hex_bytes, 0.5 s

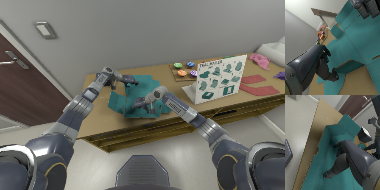R -19 604 345, 0 100 1, -99 0 16, 71, tips 15 -12 122, 15 104 124, 6 44 74, -10 40 66, -21 39 60. L -81 578 565, 23 94 24, -97 25 -6, 30, tips 16 -16 107, 16 -78 107, 6 -44 74, -10 -40 66, -21 -39 60. Base. Head -1 51. Camera 1417, 0 78 63, 100 0 0

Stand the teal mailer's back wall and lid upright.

8008008008008008006B280080080080080080080080080080080080080080080087B7F87E4800800800B02800800800800800800800800800800800800800800800800800800800800
